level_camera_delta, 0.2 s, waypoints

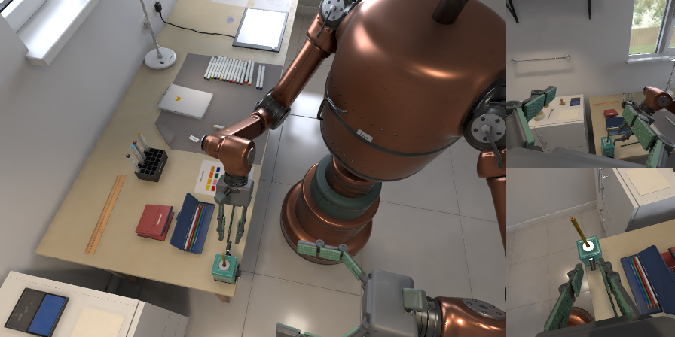R -67 864 272, -12 82 -56, -98 -1 20, 36. L 58 512 80, -95 18 27, 31 32 89, 138. Camera 1027, 0 87 50, 100 0 0

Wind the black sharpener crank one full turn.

R500522501512500497500 L500500500
